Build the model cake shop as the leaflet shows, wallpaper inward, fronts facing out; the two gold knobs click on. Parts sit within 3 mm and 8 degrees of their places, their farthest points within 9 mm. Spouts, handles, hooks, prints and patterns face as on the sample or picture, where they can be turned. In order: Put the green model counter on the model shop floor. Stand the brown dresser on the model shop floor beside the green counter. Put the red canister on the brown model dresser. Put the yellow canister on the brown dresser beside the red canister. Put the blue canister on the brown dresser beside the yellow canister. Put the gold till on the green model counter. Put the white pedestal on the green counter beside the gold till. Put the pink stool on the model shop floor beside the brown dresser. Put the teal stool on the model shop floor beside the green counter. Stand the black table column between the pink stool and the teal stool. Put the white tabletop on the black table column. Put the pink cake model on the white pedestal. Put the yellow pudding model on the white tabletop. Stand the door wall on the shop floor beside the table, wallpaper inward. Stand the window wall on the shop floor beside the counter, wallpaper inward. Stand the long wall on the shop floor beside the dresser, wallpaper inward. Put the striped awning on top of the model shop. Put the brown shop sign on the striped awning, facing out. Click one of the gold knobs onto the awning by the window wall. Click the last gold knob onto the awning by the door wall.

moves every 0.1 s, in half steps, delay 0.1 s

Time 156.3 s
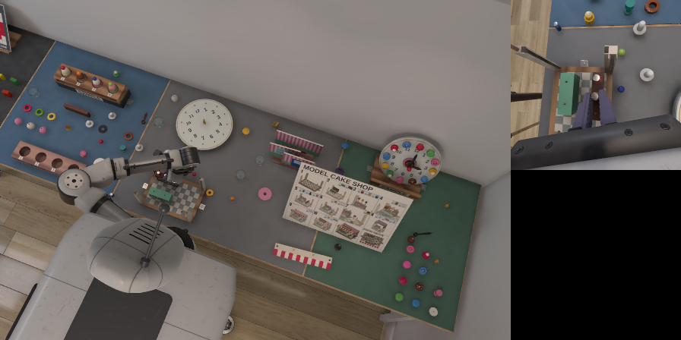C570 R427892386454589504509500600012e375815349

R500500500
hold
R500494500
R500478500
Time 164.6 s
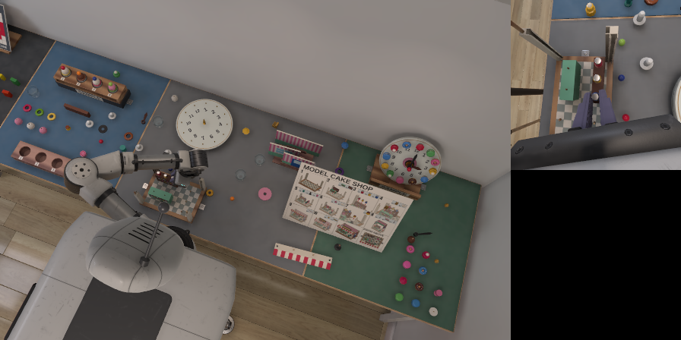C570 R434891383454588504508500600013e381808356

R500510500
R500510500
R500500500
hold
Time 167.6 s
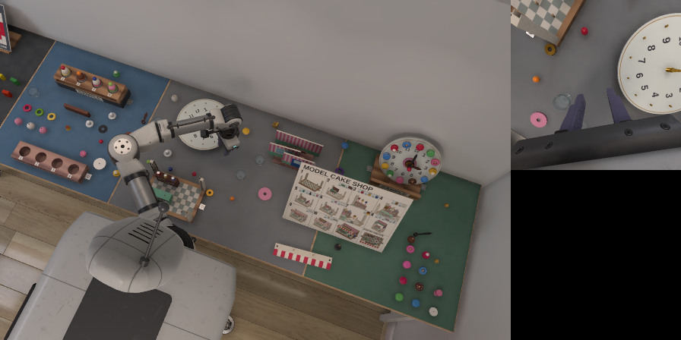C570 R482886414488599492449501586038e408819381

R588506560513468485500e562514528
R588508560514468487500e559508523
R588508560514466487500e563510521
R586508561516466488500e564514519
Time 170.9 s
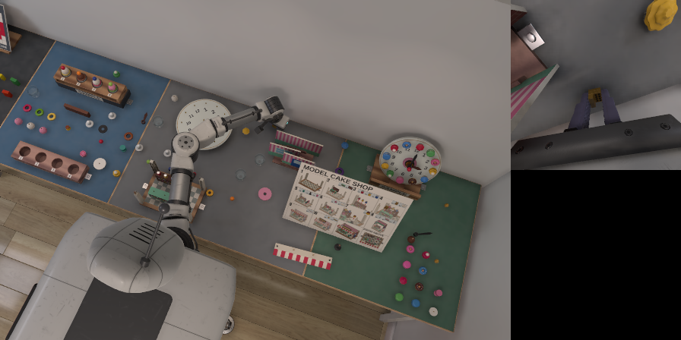C570 R532910451512598518415501553020e451838392

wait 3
R499480498
R496458497500504500500
R485446496500514500500
R472448493500524500500
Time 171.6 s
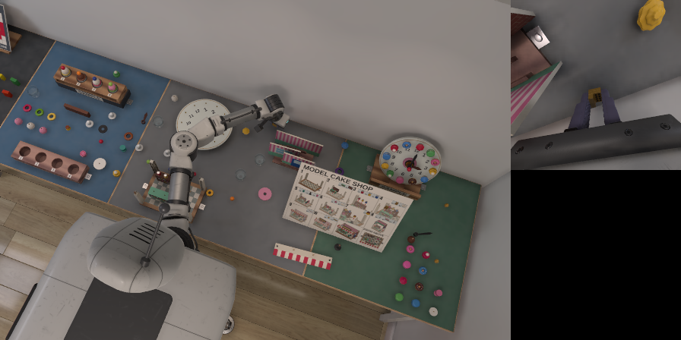C570 R531904451512598518416501555020e450836392

R466456489500532500500
R463466487500536500500e450480497
R459474484498538501500e449484495
R459478484498540501500e452492496
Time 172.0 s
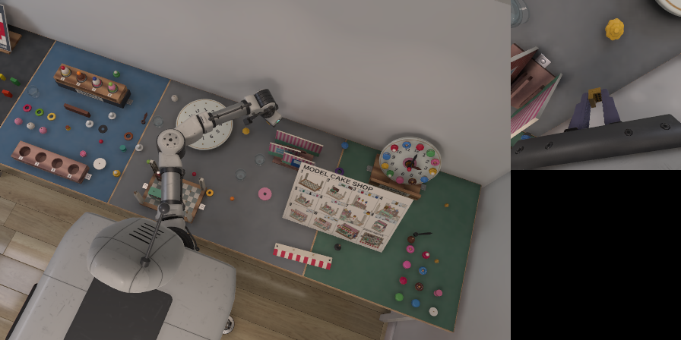C570 R524896449516597515431500573020e441832392

R460482486500540500500e453496493
R460484486500538500500
R460486486500538500500
R459488484500538500500
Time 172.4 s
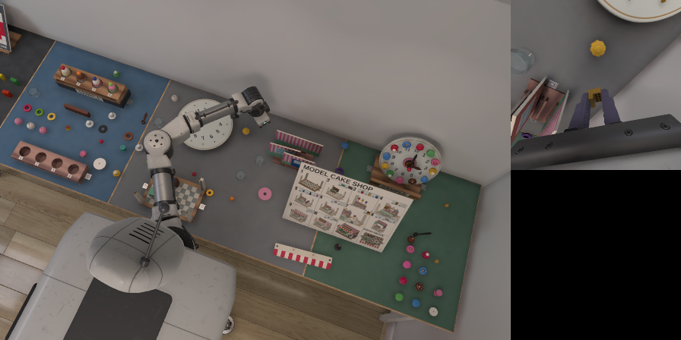C570 R515892445520597510454500589020e431831390

R459490484498538501500
R457490485498538501500e464498490
R460490486500540500500e464496488
R457492485500540500500e464498490
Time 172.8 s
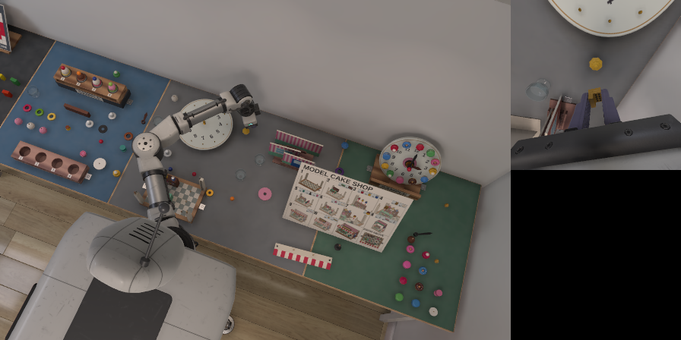C570 R507889442522598505481500598020e422831388

R459492484500538500500e468504488
R459494484500538500500e468504488
R457494485500538500500e470502488
R457494485500538500500e473500489
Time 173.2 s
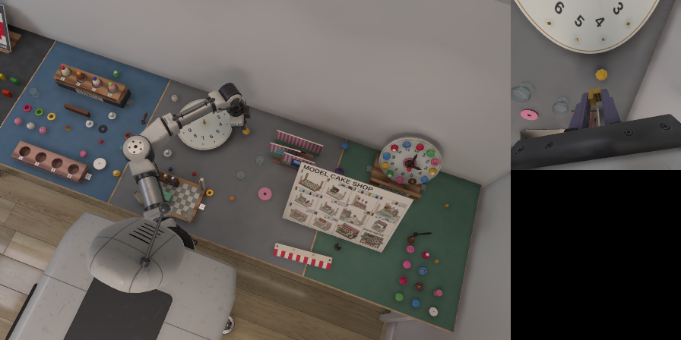C570 R498888439522598499509499600020e415831385

R457494485498538501500e473500489
R457494485498540501500e477502489
R458494486500540500500e477502489
R457496485500538500500e477500489
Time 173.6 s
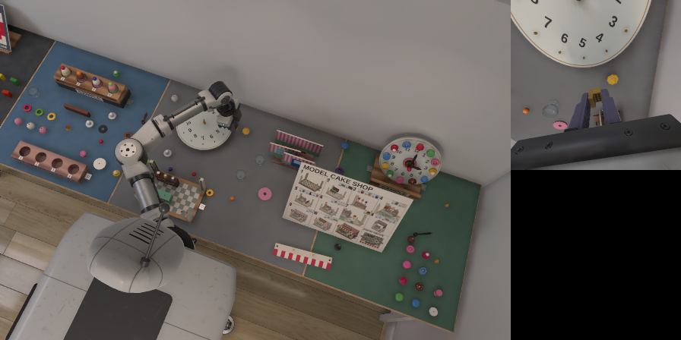C570 R489887435521598493537499593020e409832382

R457496485500538500500e476500487
R457496485500538500500e480498490
R457498485500538500500
R457498485500538500500
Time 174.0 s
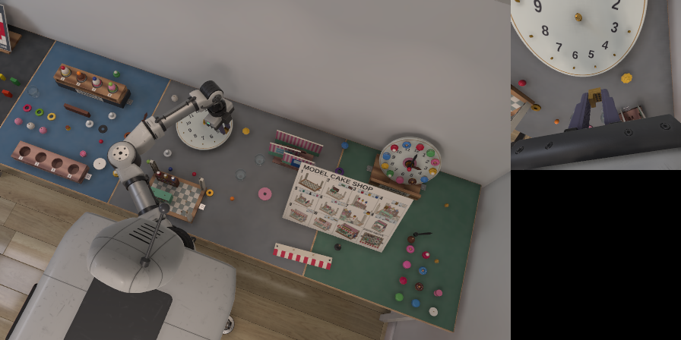C570 R480886432518598488561499579020e404832380

R457498485500540500500
R456498485498540501500
R456498485500538500500
R458498486500536500500e481494487
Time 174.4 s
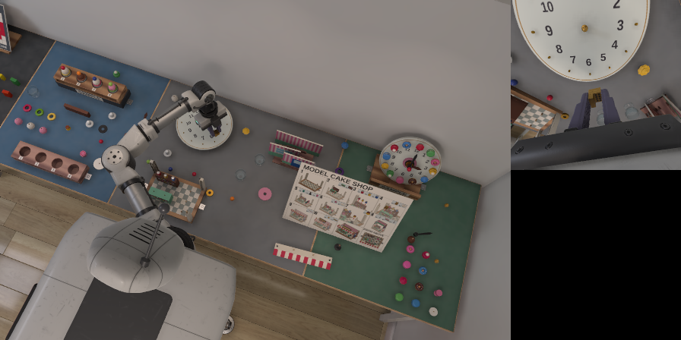C570 R471885429514598483581499559020e400832377

R461498487501534502500e483490488
R466498489501530502500e487492491
R473500490500524500500
R481500493498516501500
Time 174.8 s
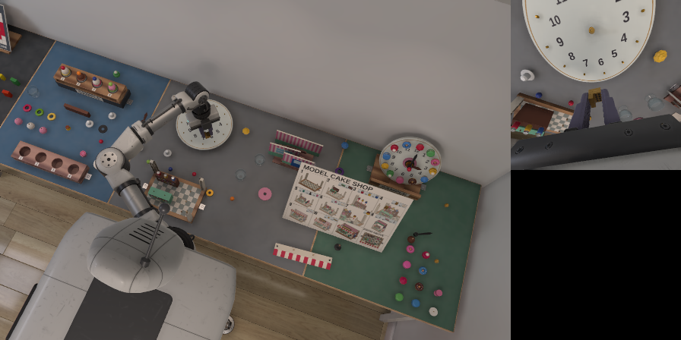C570 R463885426509598481592499538020e396831374

R490500498498508501500
hold
hold
hold
B499498500
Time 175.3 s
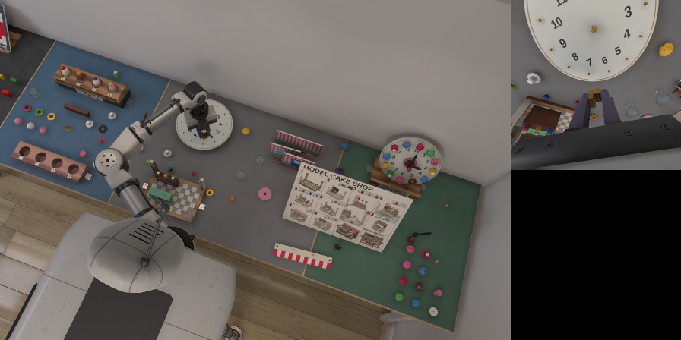C570 R462885426507598480594500533020e395831373

B495492500
B490484500
B485476500
R503498496502500499500 B481469499
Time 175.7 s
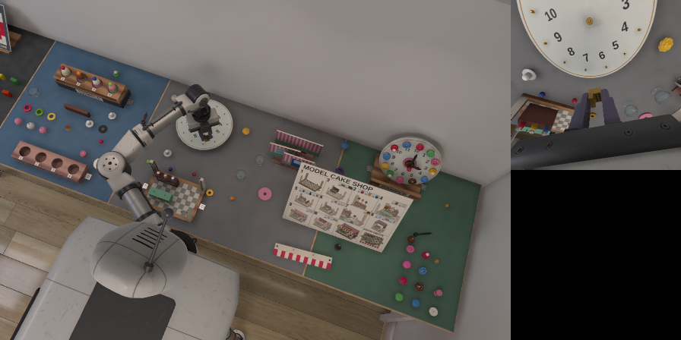C570 R465885422508598480594499533020e397831371

B478464499
B477462499
B476461500
B477463500
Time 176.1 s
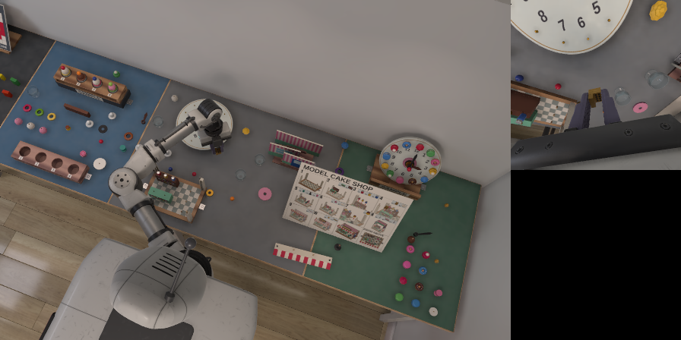C570 R476885408508598481594499533020e408832357

B479466500
B483472499
B488479499
B493488500
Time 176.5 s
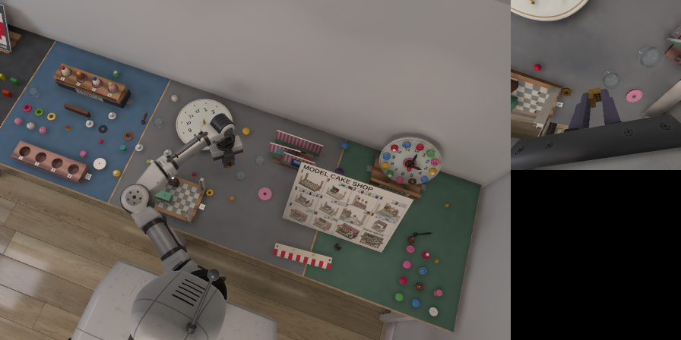C570 R487885395508598481594499533020e418832344

hold
hold
hold
hold
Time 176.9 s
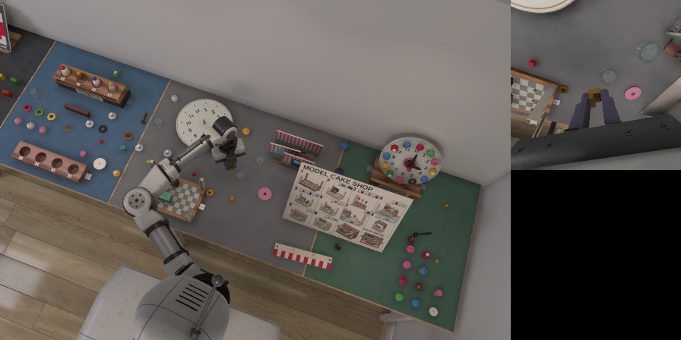C570 R488885394508598481594499533020e421832342

hold
R497484499500494500500
R493472499500486500500
R488468497500478500500
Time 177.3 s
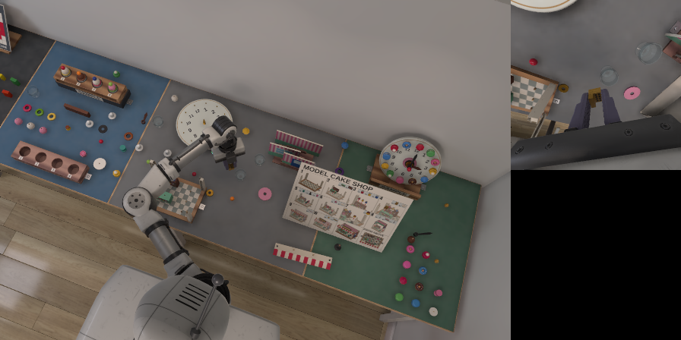C570 R487883394509598481593499536020e420831342

R484472494500472500500
R480476494500466500500
R479480492500464500500e473484475
R479484492498462501500
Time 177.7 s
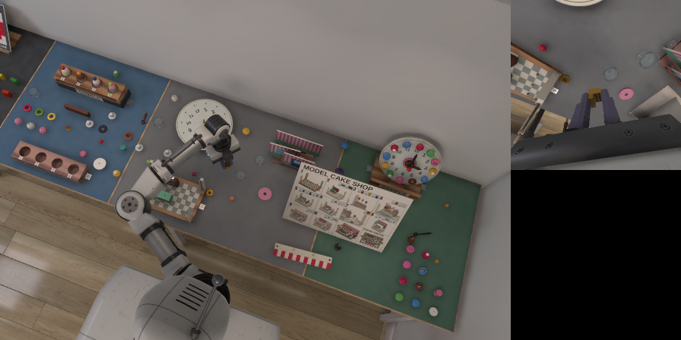C570 R484878393512598483584499555020e417829338

R479486492498460501500
R477488493500460500500
R477490493500462500500
R477490493500462500500e476488474
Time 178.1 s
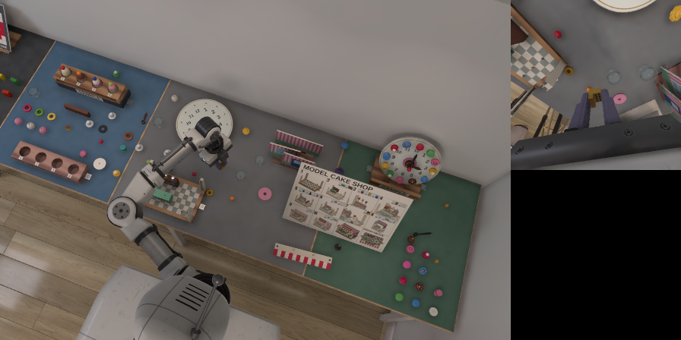C570 R479875391516598487565499576020e411827333

R478492495500460500500
R477492493500460500500
R477492493500462500500
R477494493500462500500
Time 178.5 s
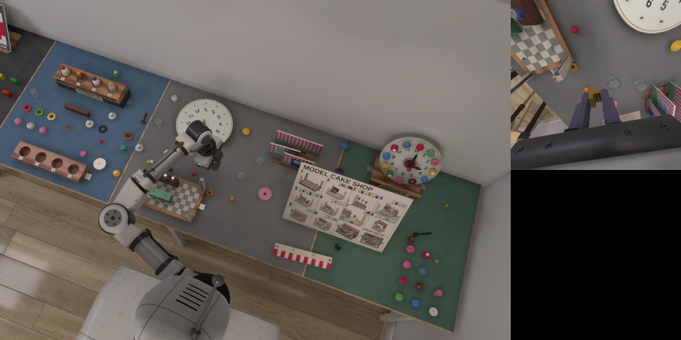C570 R474873390520598492540499592020e406825327

R478496495500462500500e481492474
R478496495500462500500e484488475
R476496496500460500500e483486473
R477496493500460500500
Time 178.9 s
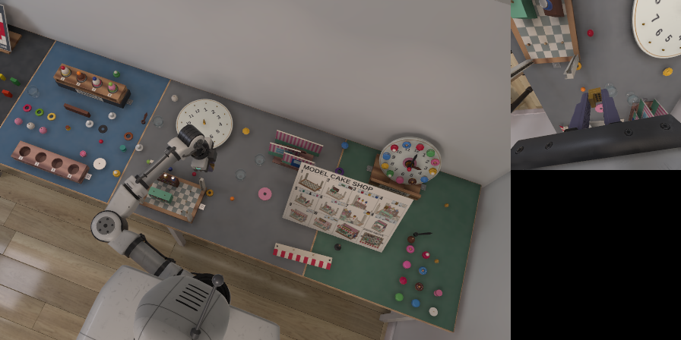C570 R470872389521598498513499599020e402824321

R475496494500462500500
R475498494499462498500
R476496496499462498500
R476498496500460500500e488486475
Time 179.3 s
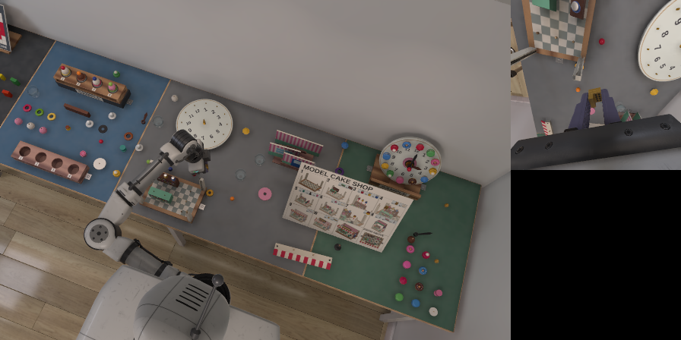C570 R465871387522598504485499599020e398823315

R475498494501460502500e486484471
R475500494500462500500e486488471
R475498494500462500500e491488476
R475500494498460501500e491486476
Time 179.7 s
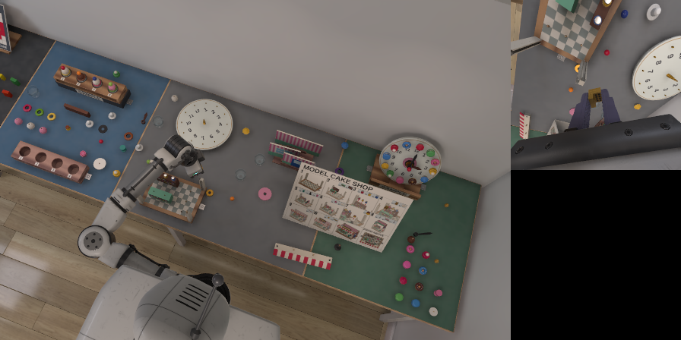C570 R460871386520598510458499591020e395820310

R475500494500460500500
R475500494500462500500
R475500494500462500500
R475502494500462500500
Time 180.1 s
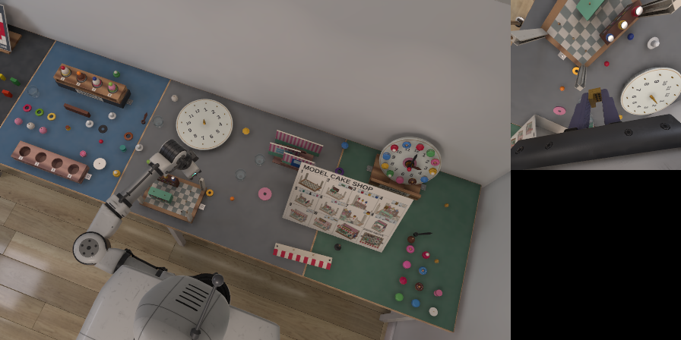C570 R454871385516598515434499575020e393818304

R475502494500460500500e493486477
R475502494500460500500e493484477
R475502494500462500500e494486478
R475502494500462500500e496490482
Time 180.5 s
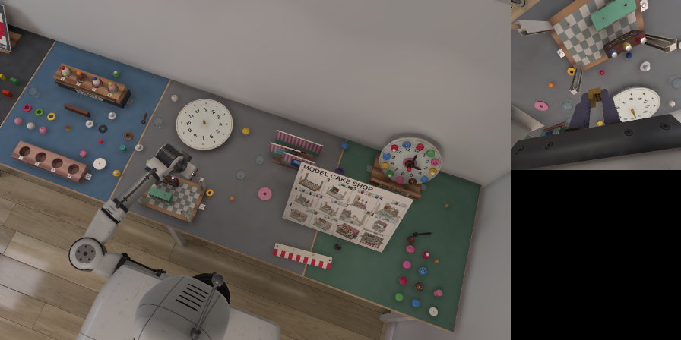C570 R449872384511598519415500553020e392816300

R474504492500462500500e498484481
R474504492500460500500e499484483
R474504492500460500500
R474504492500462500500
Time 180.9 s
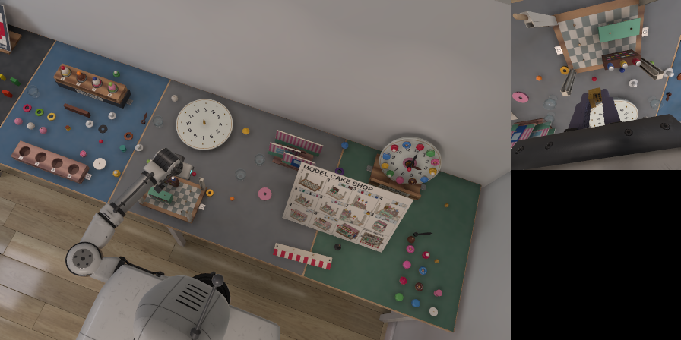C570 R444872382506598521404500527020e391813296

R474504492500462500500
R475506494500462500500
R472506493500460500500e501484488
R474506492500460500500
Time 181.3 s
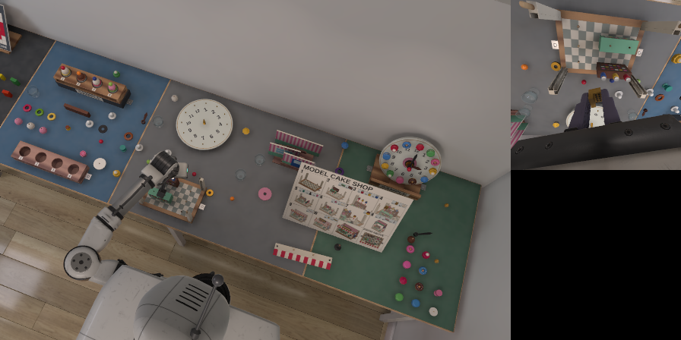C570 R439873381500598522400500499020e391811293

R474506492500462500500
R474508492500462500500
R474510492500460500500
R476510491500460500500
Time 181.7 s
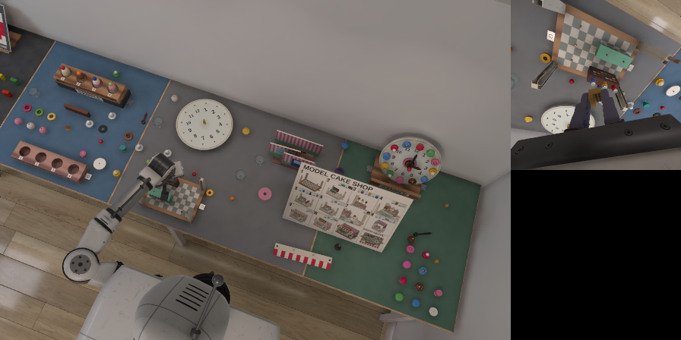C570 R433875379494598521404500470020e391809291

R475510490500462500500e502490495
R473512490500462500500e502490495
R473512490500462500500e501494497
R474514492500460500500e500498500
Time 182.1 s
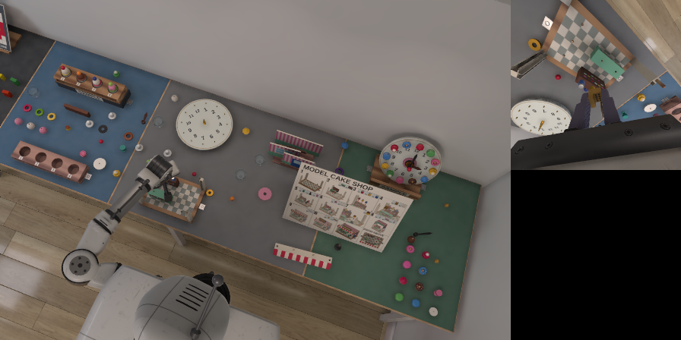C570 R428877377488598519417501445020e391808289

R476516491500460500500e500498500
R476518491500462500500
R473518490500462500500
R473522490500460500500
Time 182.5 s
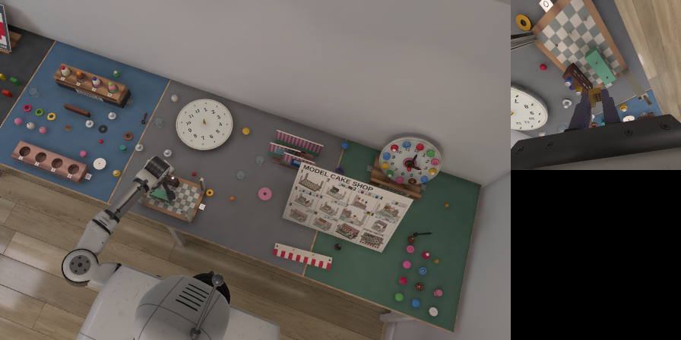C570 R423881375484598515436501424020e391808289

R476528491500462500500e500504504
R479534492500466500500
R481536493500470500500
R488538493500478500500
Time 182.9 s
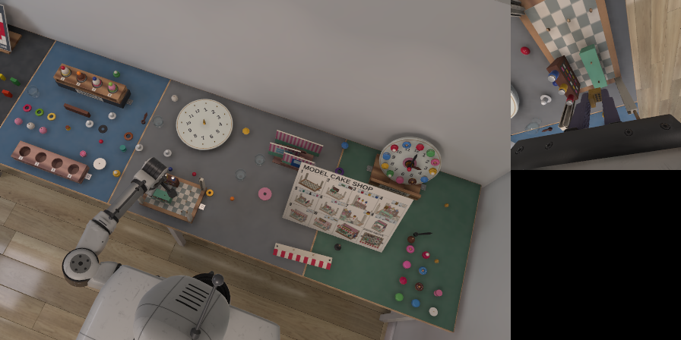C570 R418887374481598510458501409020e391809290

R494536496500488500500
R497524499
R498508501500498500500
hold
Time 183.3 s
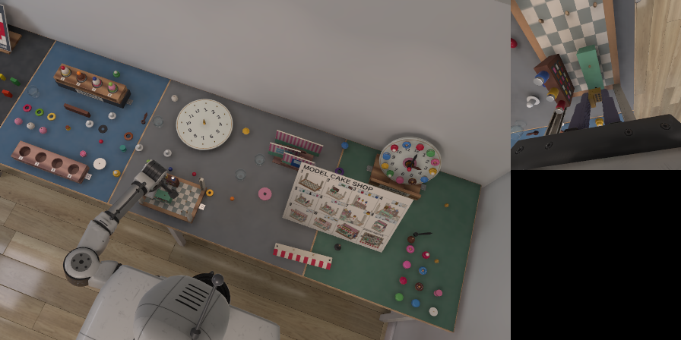C570 R417893373480598508466501406020e390813291

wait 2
R501502497
R501506497
R499510498
R500510500
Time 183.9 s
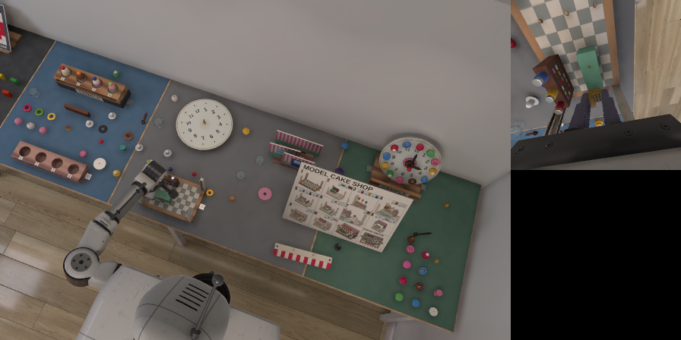C570 R417893373480598508466501406020e390813291

R500510500
R500510500
R500510500
R500510500e502498504
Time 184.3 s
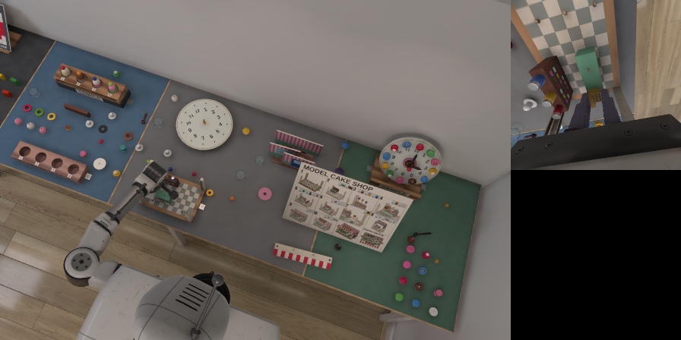C570 R417896373480598508466501406020e390815291

R500510500
R500512500
R500500500
hold
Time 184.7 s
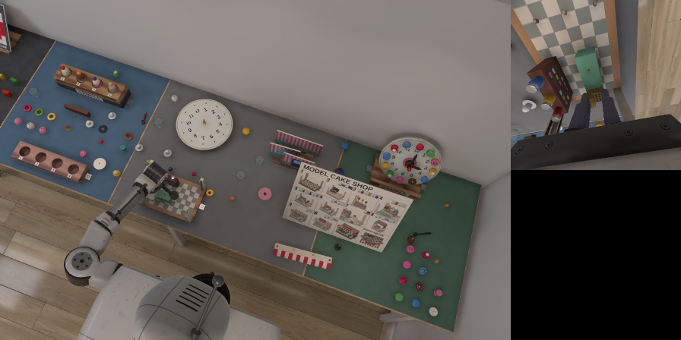C570 R417896373480598508466501406020e390814291

hold
R500500500
hold
hold
R500500500500500500512
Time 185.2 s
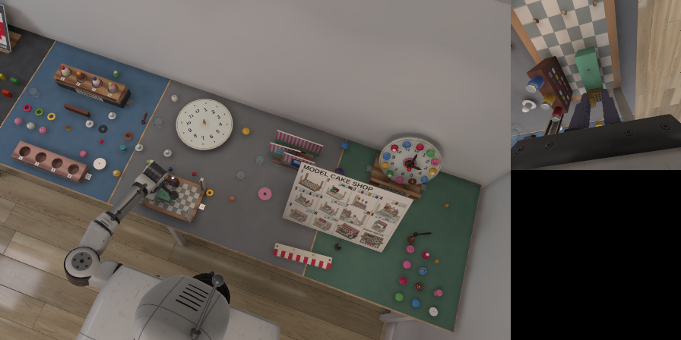C570 R417896373480598508466501406020e390814291

hold
hold
hold
hold
hold
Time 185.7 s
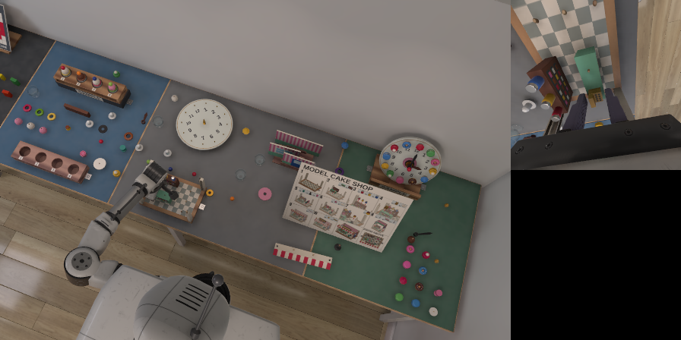C570 R417896373480598508466501406032e390814291

R500496500
R500478500
R504458500500502500500
R522450496499512498500
R540454490498524496515
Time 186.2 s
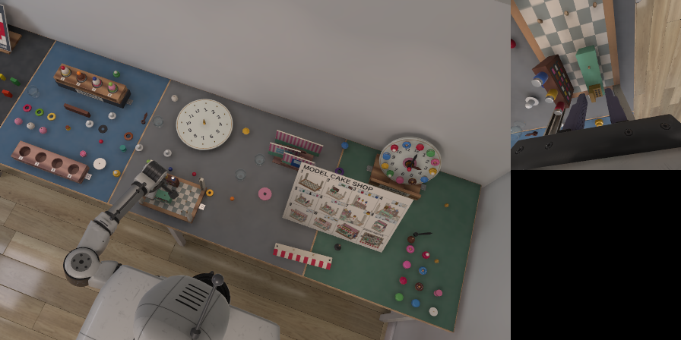C570 R417892373480598508466501406032e390812290

R556466487498532496500e505478496
R566476485498536496500e505484502
R572482484497538495500e505488506
R572486484496540495500e502496510
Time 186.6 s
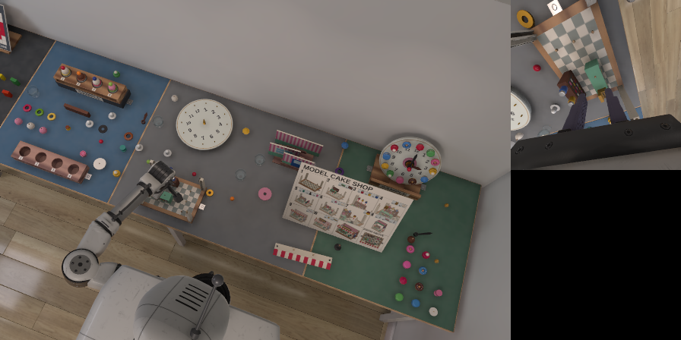C570 R427885370484598511447501415032e391808289

R571488482496540497500e504498514
R571490482496538495500e503502516
R569490483496538495500e505500520
R569490483496540497500e507500523
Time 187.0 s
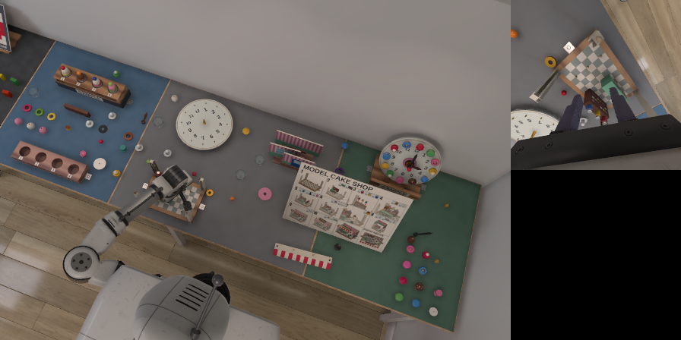C570 R442882366490599512425501434047e392808292

R569494478496540497500e507502523
R569494478495538498500e507504530
R568494479495538498500e512500534
R568494481495538498500e513500538
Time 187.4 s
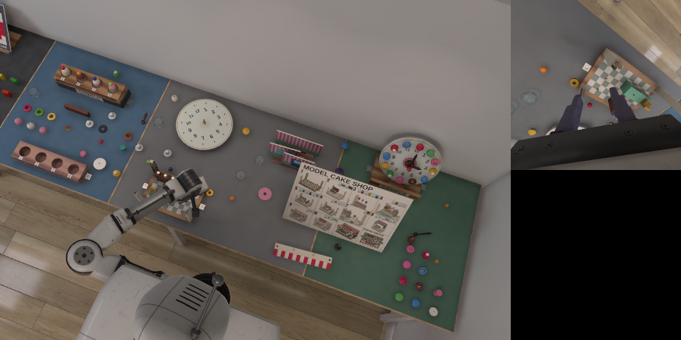C570 R457880362495599511409500458047e393808297

R568494479495538498500e514500540
R567494477495540498500e518502542
R567496477495540498500e519504544
R568496479495538498500e522502547
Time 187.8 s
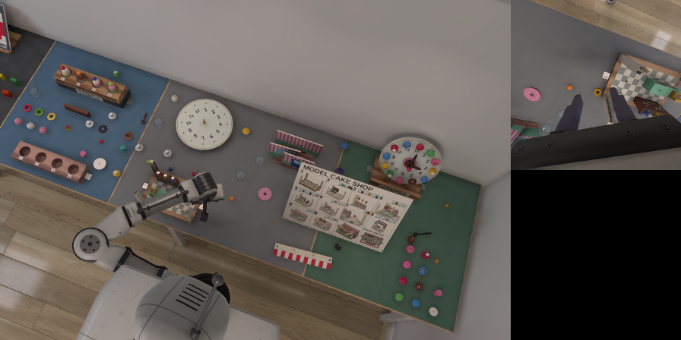C570 R471879358499600508401500485047e396808306

R568496479495538498500e528500551
R565496478496538500500
R564498476494538501500
R564498476494540501500
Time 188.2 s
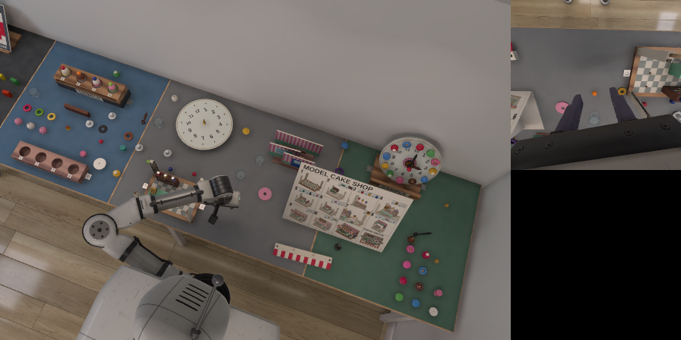C570 R484878353501600505401500513047e402808316

R564498476496540502500
R566498476496538502500e546496556
R566498476495538503500e551496558
R564498476495538503500e555498556
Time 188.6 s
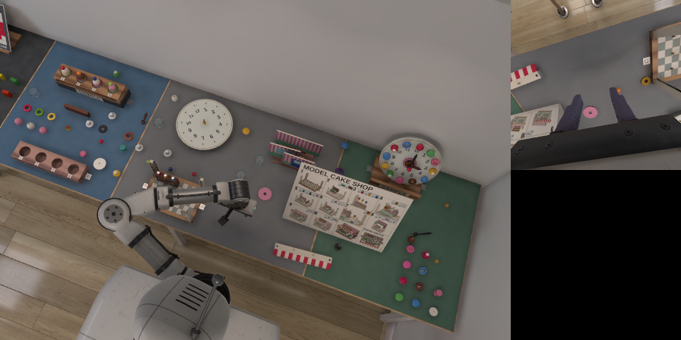C570 R498878348500600501409500540047e411808328

R562498477496538502500e558502552
R561498475496538502500e563502550
R563498475495540503500e565502549
R563498475495540503500e569502547
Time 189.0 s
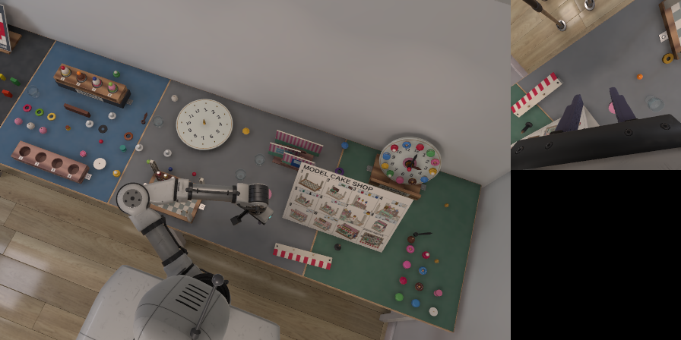C570 R511877343498600498423500564047e423808340

R561500475497538504500e571502544
R561500474497538504500e574502540
R561500475497538504500e577502537
R561500475497538504500e582502532
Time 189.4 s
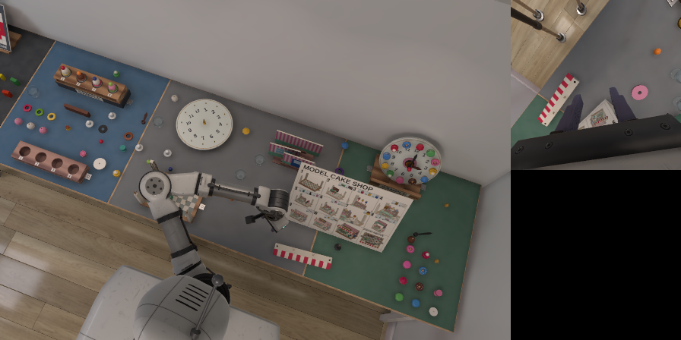C570 R524877338495600496445500583047e438808349

R561500474498538505500e580500529
R561500474500540504500
R561500475499540503500
R560500476499538503500
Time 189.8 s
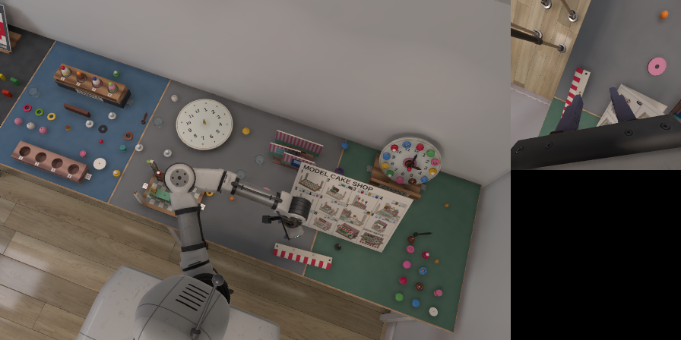C570 R537877333490599497470500595047e456809355

R559500475498538505500
R559502475500538504500e584496505
R559502475500538504500
R559500475500540504500
